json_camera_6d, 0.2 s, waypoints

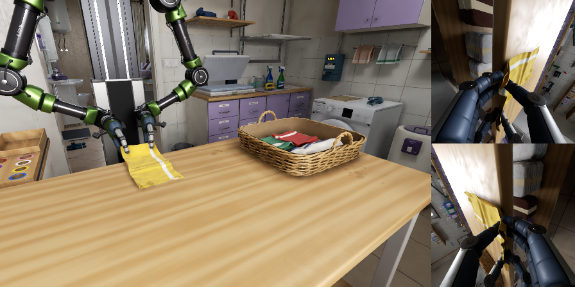R -361 29 899, 56 78 -28, -34 52 78, 0, tips 0 -5 147, 12 6 148, -12 6 148. L -274 9 948, 27 85 -46, 34 -52 -78, 0, tips 0 5 147, 12 -8 148, -12 -6 147. Base. Camera 1263, 0 -93 -36
{"right": {"position": [-0.361, 0.029, 0.899], "rotation": [-0.760, 0.340, -0.554, -0.337, 0.523, 0.783], "gripper": 0.000, "thumb": [0.000, -0.005, 0.147], "index": [0.012, 0.006, 0.148], "middle": [-0.012, 0.006, 0.148]}, "left": {"position": [-0.274, 0.009, 0.948], "rotation": [0.904, -0.056, 0.425, 0.335, -0.525, -0.782], "gripper": 0.000, "thumb": [0.000, 0.005, 0.147], "index": [0.012, -0.008, 0.148], "middle": [-0.012, -0.006, 0.147]}, "base": [0.000, 0.000, 0.000]}

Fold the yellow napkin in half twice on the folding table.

{"right": {"position": [-0.350, -0.029, 0.858], "rotation": [-0.779, 0.364, -0.510, -0.421, 0.300, 0.856], "gripper": 0.000, "thumb": [0.000, 0.014, 0.137], "index": [0.012, -0.008, 0.141], "middle": [-0.012, -0.010, 0.141]}, "left": {"position": [-0.263, -0.049, 0.907], "rotation": [0.888, -0.042, 0.457, 0.425, -0.305, -0.852], "gripper": 0.000, "thumb": [0.000, -0.014, 0.136], "index": [0.012, 0.009, 0.140], "middle": [-0.012, 0.007, 0.141]}, "base": [0.000, 0.000, 0.000]}
